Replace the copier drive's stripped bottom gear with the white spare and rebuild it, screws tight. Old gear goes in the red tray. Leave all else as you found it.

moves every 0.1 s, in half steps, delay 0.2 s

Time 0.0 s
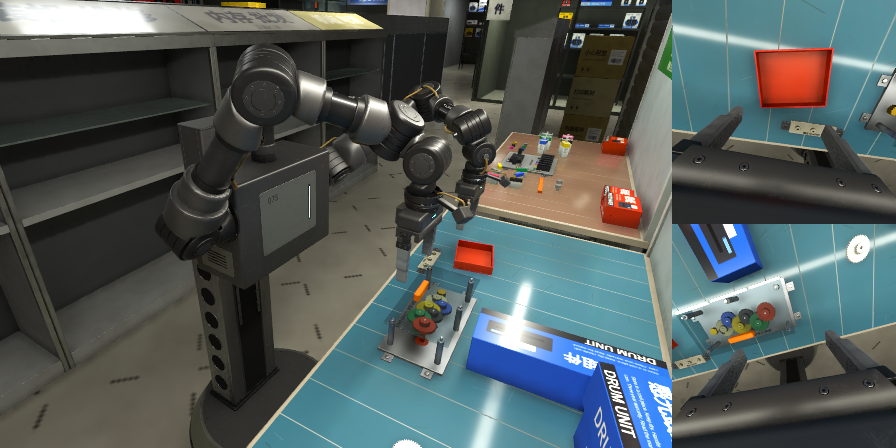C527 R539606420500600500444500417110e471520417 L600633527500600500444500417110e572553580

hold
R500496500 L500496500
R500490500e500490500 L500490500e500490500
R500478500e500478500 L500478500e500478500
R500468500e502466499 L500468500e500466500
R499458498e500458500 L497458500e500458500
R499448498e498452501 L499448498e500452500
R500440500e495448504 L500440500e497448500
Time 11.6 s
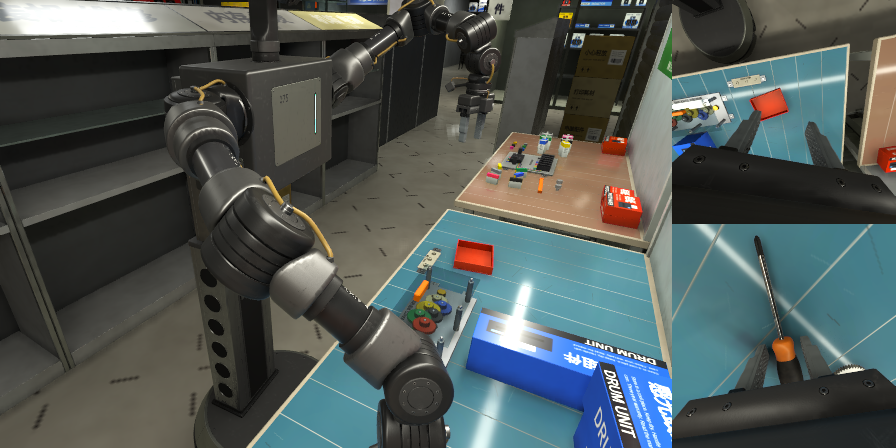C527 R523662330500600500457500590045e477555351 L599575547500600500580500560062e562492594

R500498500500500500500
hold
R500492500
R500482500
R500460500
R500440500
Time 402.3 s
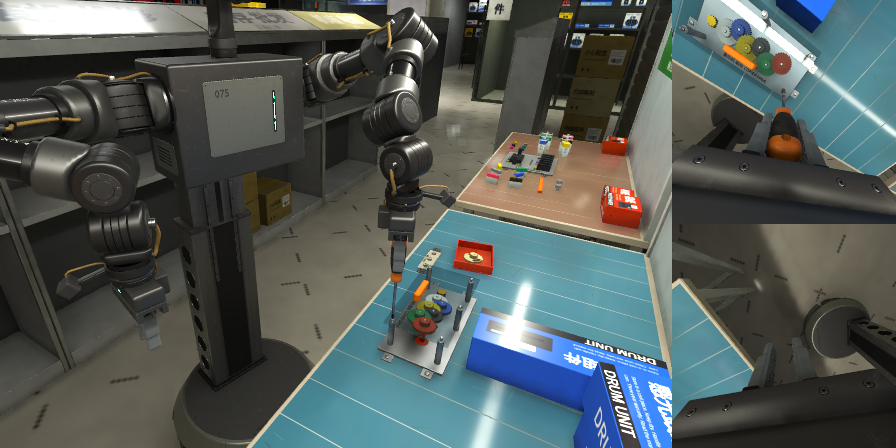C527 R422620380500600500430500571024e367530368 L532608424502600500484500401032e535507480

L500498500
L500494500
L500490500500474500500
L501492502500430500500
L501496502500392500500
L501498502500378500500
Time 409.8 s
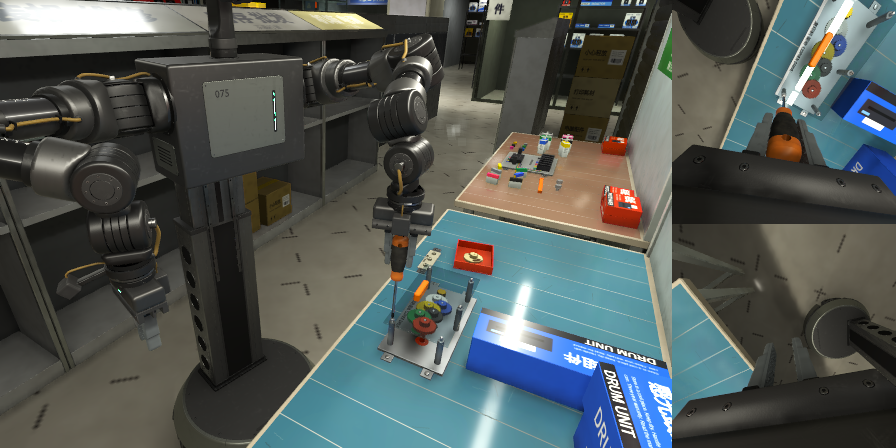C527 R422620380500600500430500571024e367530368 L532607424500600502599500485032e541518480

L500498500500376500500e505500504
L500498500500374500500e505502504
L498500501500376500500e505502504
L498500501500376500500e505502504
L500500500500374500500e505502504
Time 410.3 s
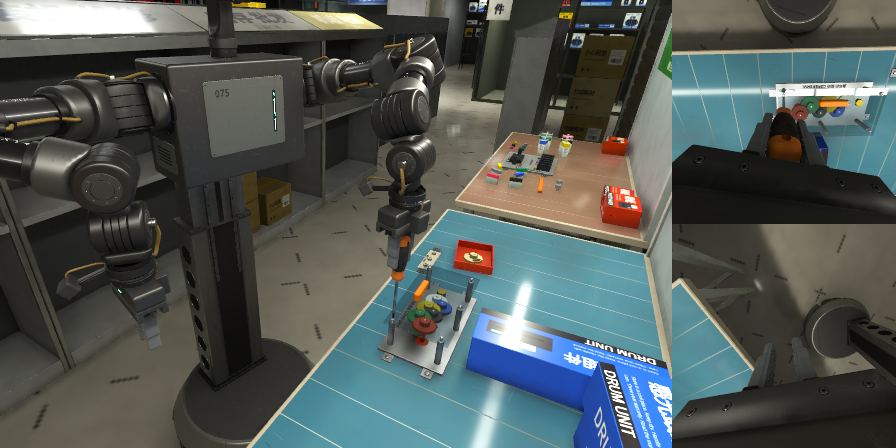C527 R422620380500600500430500571024e367530368 L532607424498600501563500578032e543518481

L500498500500374500500e502496503
L498500501500376500500e502498503
L500498500500374500500e502496503
L500500500501376502500e501498502
L499498498501374502500
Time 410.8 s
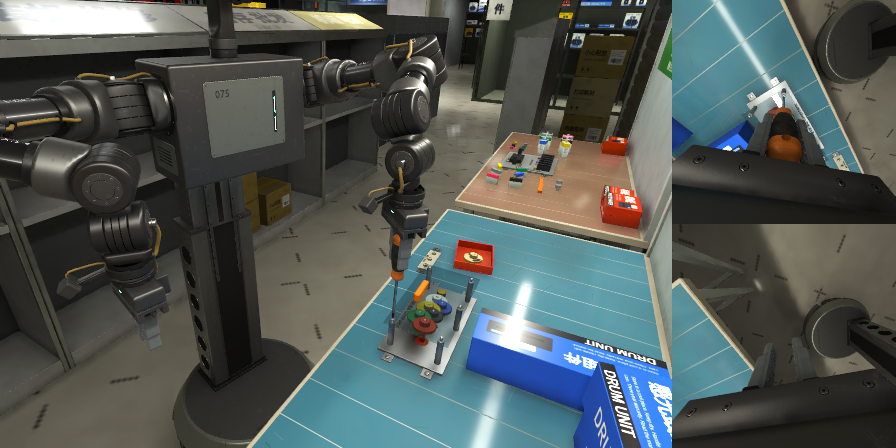C527 R422620380500600500430500571024e367530368 L532607424498600499464501593032e544518482

L500500500500376500500e502506499
L500500500500380500500e502506499
L500504500500406500500
L498510501500444500500
L500508500500514500500
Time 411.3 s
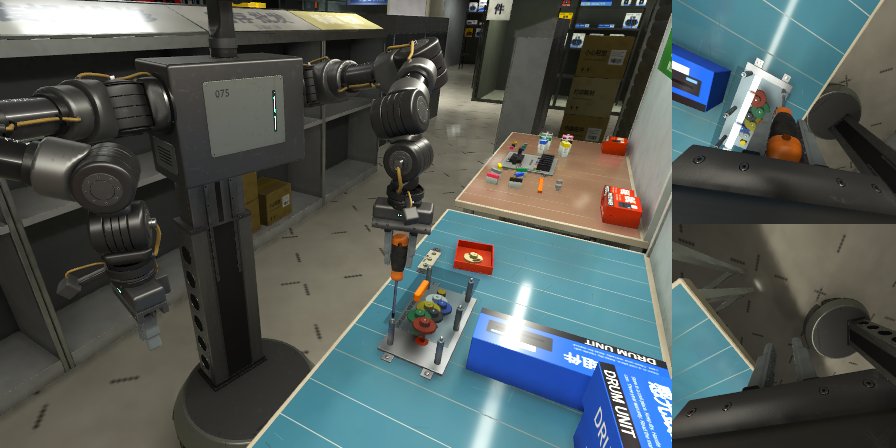C527 R422620380500600500430500571024e367530368 L532607424500600498404500527032e544519482

L500504500500578500500
L498502501500616500500
L498502501500624500500
L498502501500624500500
L501502502500626500500e484472495
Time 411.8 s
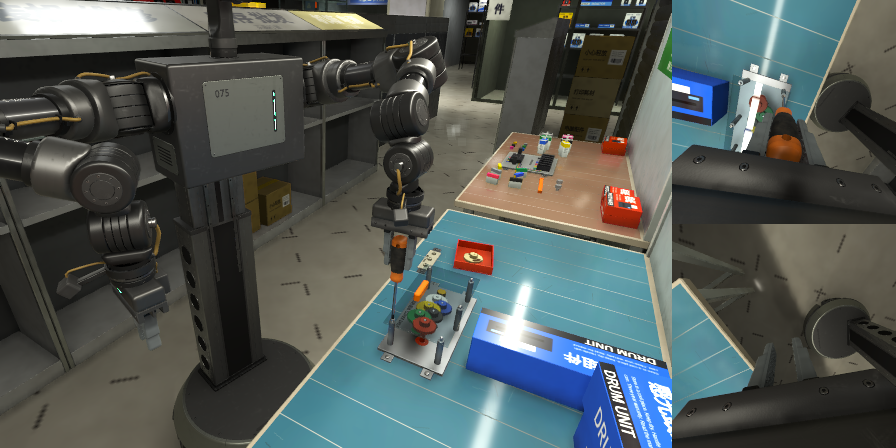C527 R422620380500600500430500571024e367530368 L532608424499600498415500553032e544519482

L501502502500626500500
L501502502500626500500
L501502502500624500500
L503502500500624500500
L503502500499626498500e487490492
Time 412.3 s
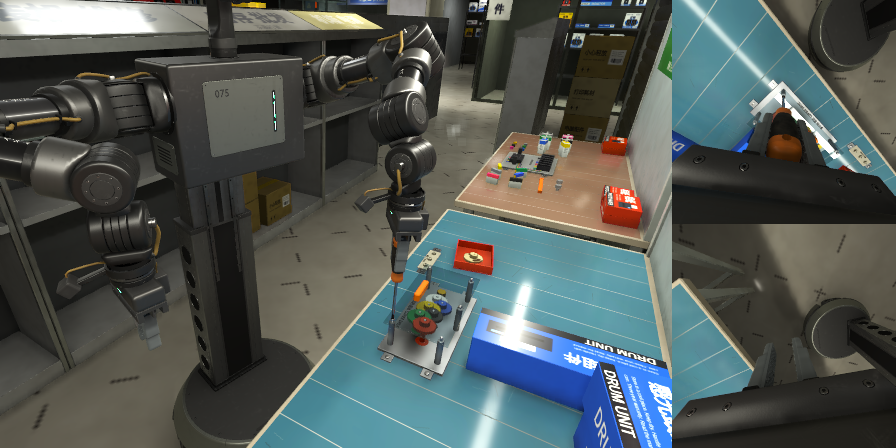C527 R422620380500600500430500571024e367530368 L532608424497600500504500600032e540512481

L502502499499626498500e491498494
L502502499499624498500e495502496
L502502499498624501500e498502497
L502502499498624501500e500504497
L502502499498626501500e499500498
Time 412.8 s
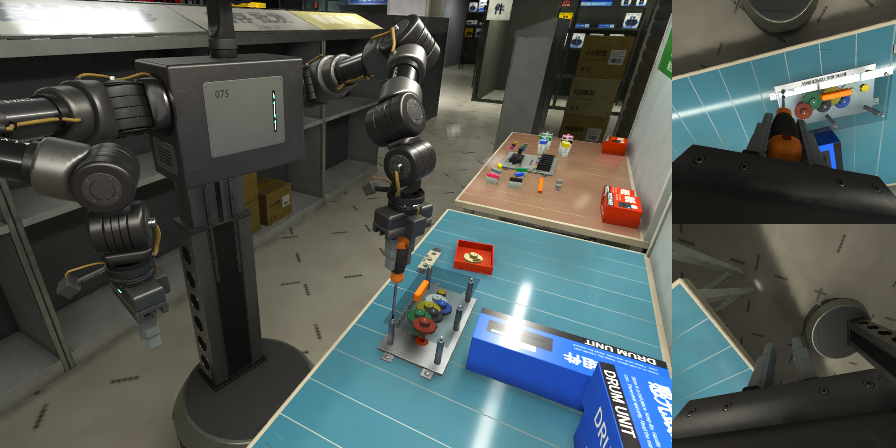C527 R422620380500600500430500571024e367530368 L532608424499600502588500547032e537510480

L500502497498626501500e499502498
L499502498498626501500e501500502
L499502498498624501500e503504500
L499502498498624501500e501498502
L499502498498626501500e500498500
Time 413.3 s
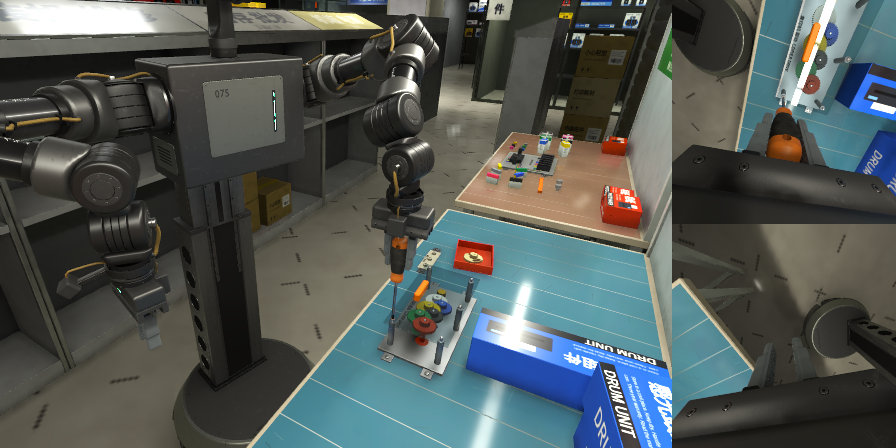C527 R422620380500600500430500571024e367530368 L532608424501600502590500455032e536510479

L499502498500618500500e504502502
L499502498500580500500
hold
L500502500
hold
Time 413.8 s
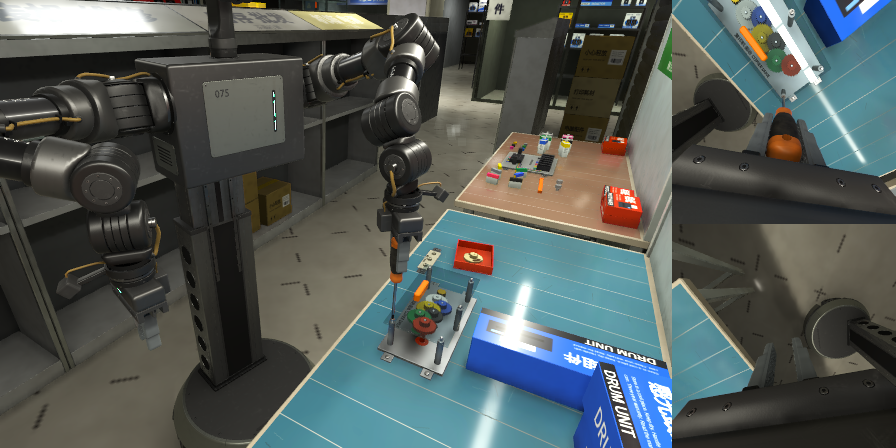C527 R422620380500600500430500571024e367530368 L532608424503600500514500401032e537509479

hold
L500496500
L500492500501492502500
L500490500500454503500
L500494500500410500500
L501498502500380500500
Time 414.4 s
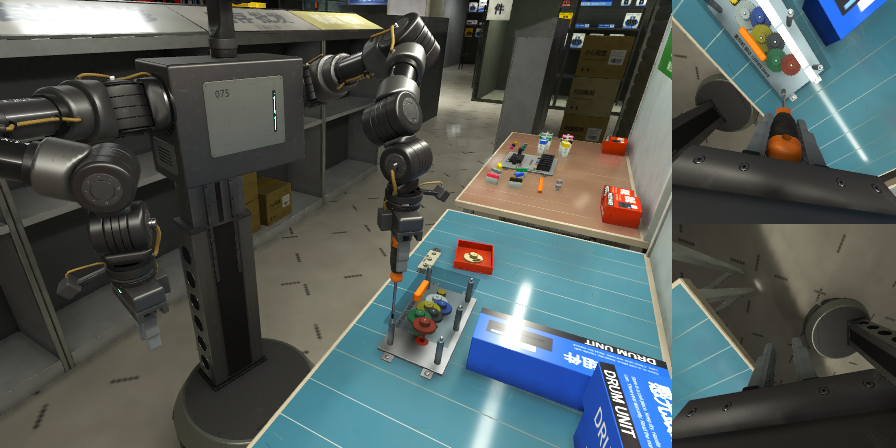C527 R422620380500600500430500571024e367530368 L532607424502600501517501401032e537509480

L501500502500374500500
L501500502500374500500
L498500501500376500500
L498498501502376499500e508520501
L498500501502376499500e504508502
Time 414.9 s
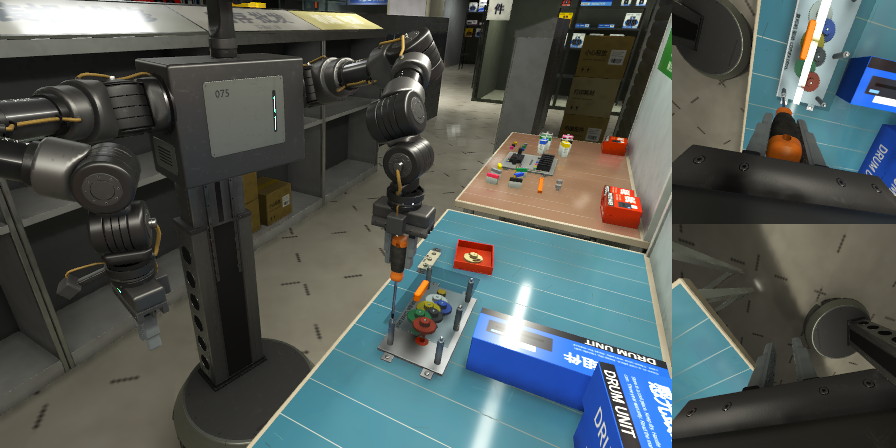C527 R422620380500600500430500571024e367530368 L532607424500600502591500459032e540515480

L500498500500376500500e501498502
L500500500500376500500
L500498500500374500500e506502505
L498500501500374500500e505500504
L498498501500376500500e506498505
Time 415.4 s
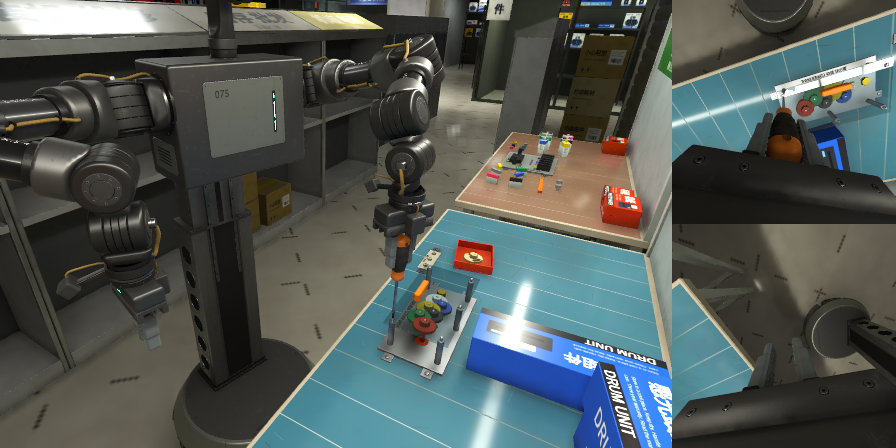C527 R422620380500600500430500571024e367530368 L532607424498600501581500558032e542518481

L498500501500376500500e506502505
L500500500500376500500e506504505
L500500500500376500500e505502504
L500498500500374500500e504502502
L500500500501374502500e501498502
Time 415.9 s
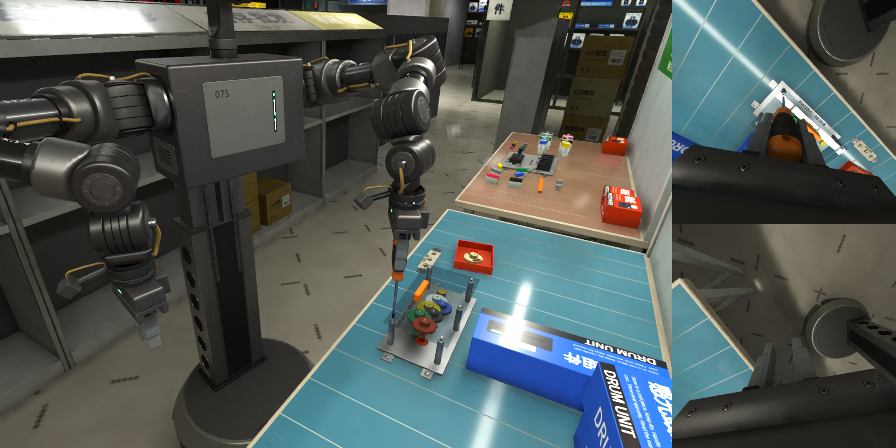C527 R422620380500600500430500571024e367530368 L532607424498600499490500600032e544518482

L500500500501374502500e500500500
L499498498500376500500e500500500
L499498498500374500500e499500498
L500500500500380500500e500502500
L500506500500404500500
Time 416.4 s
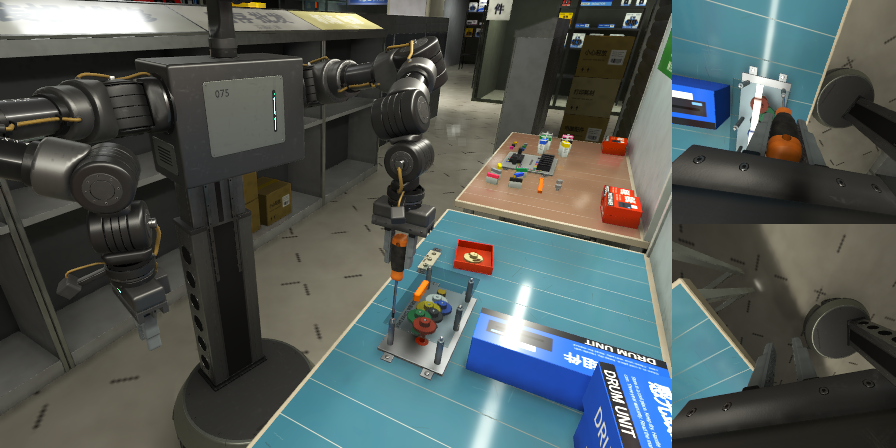C527 R422620380500600500430500571024e367530368 L532607424499600498414500551032e544519482

L498510501500444500500
L500508500500514500500
L500504500501578502500
L500502503500616500500
L500502503500624500500
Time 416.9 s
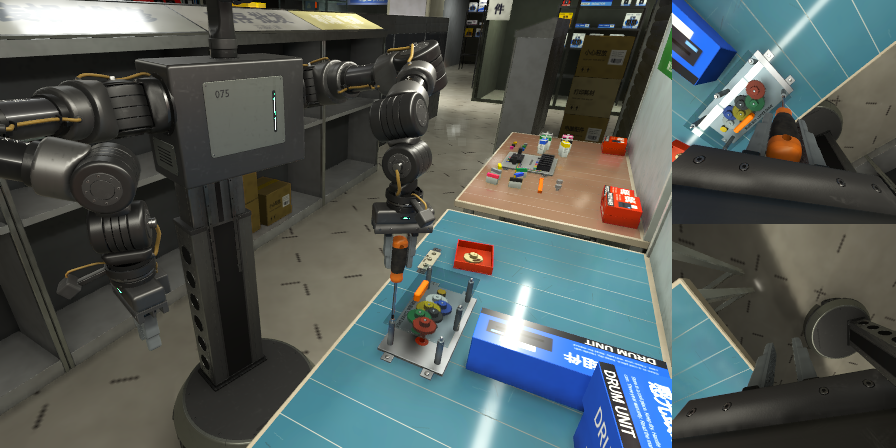C527 R422620380500600500430500571024e367530368 L532608424500600498400500501032e544520482

L500502503500626500500
L501502502500626500500
L501502502500626500500
L501502502500624500500e478472491
L501502502499626498500
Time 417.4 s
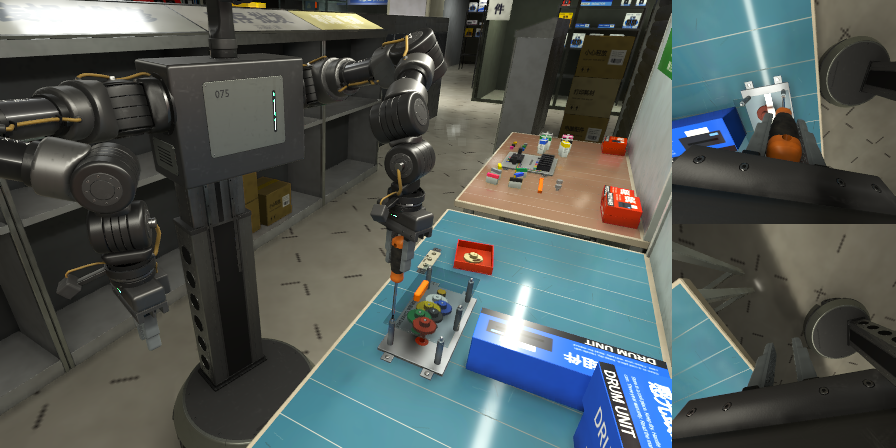C527 R422620380500600500430500571024e367530368 L532608424498600499450500587032e543515482

L501502502499624498500e480480490
L502502499499624498500e487494492
L502502499499624498500e491502492
L502502499499626498500e494502495
L502502499497626500500e498502497
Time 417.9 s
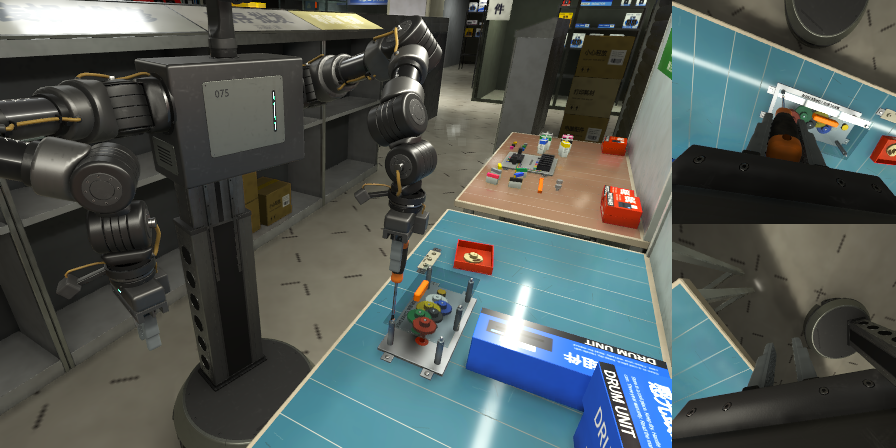C527 R422620380500600500430500571024e367530368 L532608424497600501540500592032e538510480

L502502499498624501500e499502498
L502502499498624501500e499500498
L502502499498624501500e499500498
L500502497498624501500e500500500
L500502497498624501500e500500500
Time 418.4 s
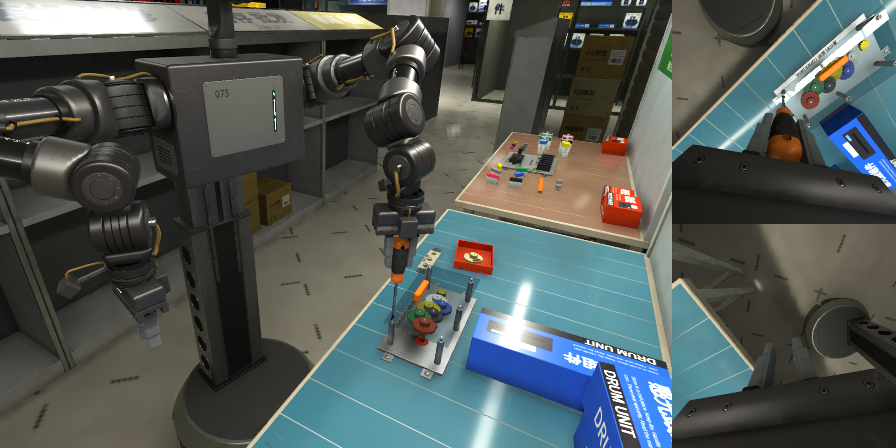C527 R422620380500600500430500571024e367530368 L532608424500600503600500500032e537510479

L499502498498626501500e500500500
L499502498498626501500e504502502
L499502498498616501500e508504504
L499502498500578500500
hold
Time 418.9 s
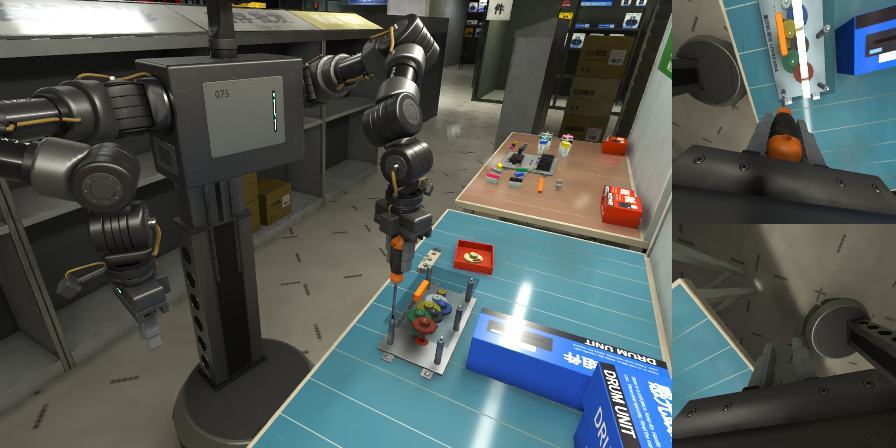C527 R422620380500600500430500571024e367530368 L532608424502600501550500414032e536509479

hold
L498502501500500503500
hold
hold
L500496500
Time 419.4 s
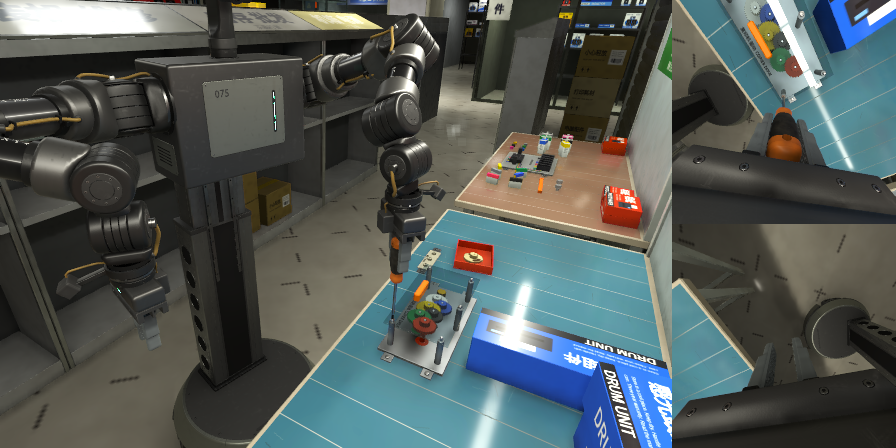C527 R422620380500600500430500571024e367530368 L532608424502600501527500404032e537509479

L499492498500490500500
L499490498500452500500
L500494500500410500500
L501498502500382500500
L502500503500376500500
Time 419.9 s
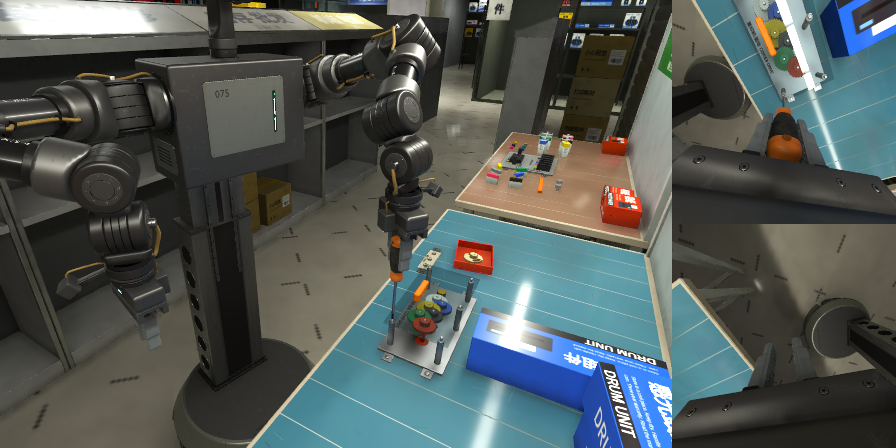C527 R422620380500600500430500571024e367530368 L532607424502600501545500411032e537509480

L501500502500374500500
L498500501500374500500
L500498500500376500500e508518501
L498500501500376500500e506512501
L500498500500376500500e504502502
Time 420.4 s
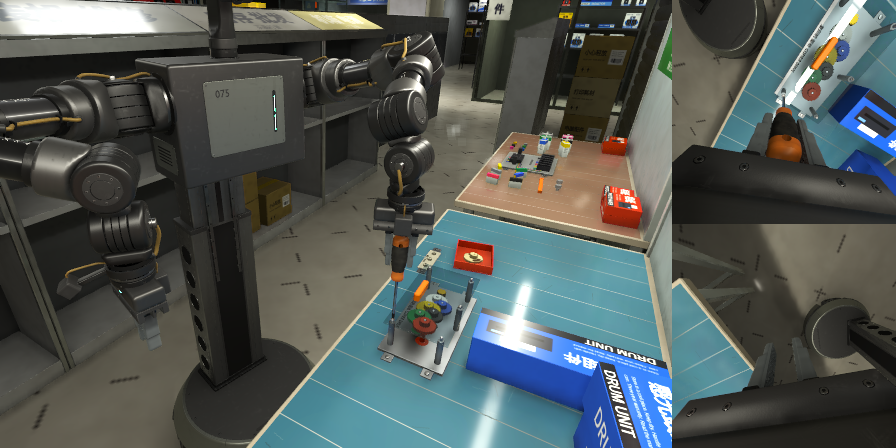C527 R422620380500600500430500571024e367530368 L532607424500600502600500494032e541517480

L498500501500376500500e505502504
L498498501500376500500e505500504
L498500501501374502500e505502504
L500498500501374502500e505502504
L500500500500374500500e504498505
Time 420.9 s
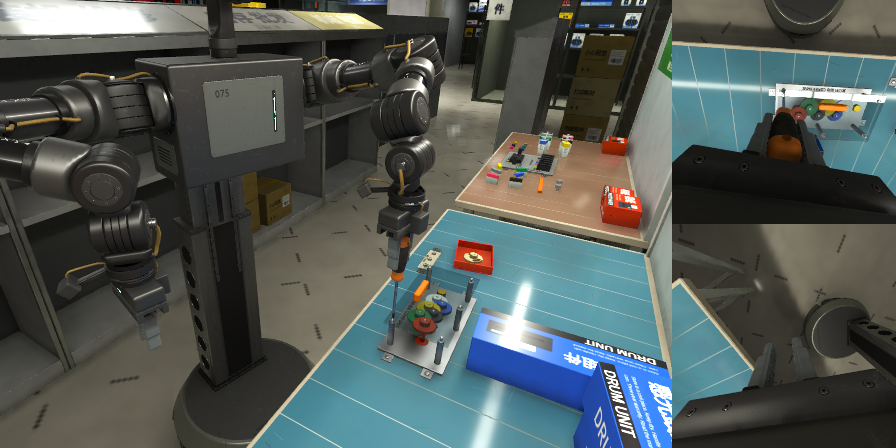C527 R422620380500600500430500571024e367530368 L532607424498600501556500583032e543518481

L500500500500374500500
L500500500500376500500e505502504
L500500500500376500500e504502502
L500498500502374499500e498492501
L497498500500374500500e500500500
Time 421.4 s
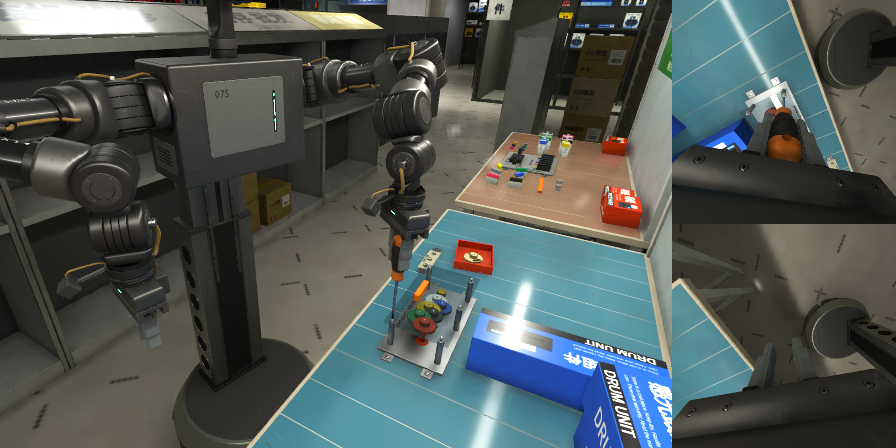C527 R422620380500600500430500571024e367530368 L532607424498600499457500590032e544519482

L499498498500376500500e500502500
L499500498500376500500e497496500
L500502500501380502500
L500504500500404500500
L500510500500444500500
